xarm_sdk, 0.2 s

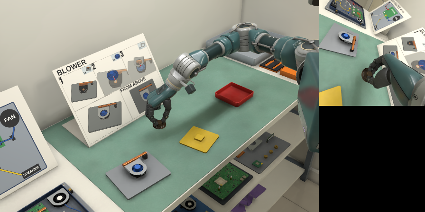R 545 -140 76, 1 0 -100, 92 39 1, 12, tips 15 34 124, 24 61 125, 7 59 125, -10 40 62, -21 39 56. Base. Camera 352 823 832, 16 -80 -58, -99 -16 -5
arm.set_servo_cartesian([544.8, -140.0, 76.0, 179.2, 0.3, 113.0])
arm.set_gripper_position(103)
arm.move_thumb(15.3, 33.5, 124.0)
arm.move_index(23.9, 61.2, 125.0)
arm.move_middle(6.6, 59.1, 124.9)
arm.move_ring(-9.7, 40.2, 62.3)
arm.move_little(-20.7, 39.1, 56.2)
base.move(0.0, 0.0, 0.0)

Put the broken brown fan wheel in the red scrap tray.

arm.set_servo_cartesian([507.5, -178.9, 81.3, 179.3, 0.1, 108.1])
arm.set_gripper_position(0)
arm.move_thumb(16.2, 49.8, 118.4)
arm.move_index(22.6, 54.3, 122.9)
arm.move_middle(6.1, 51.1, 121.4)
arm.move_ring(-9.7, 40.2, 59.6)
arm.move_little(-20.2, 39.0, 54.0)
base.move(0.1, 0.0, 0.0)
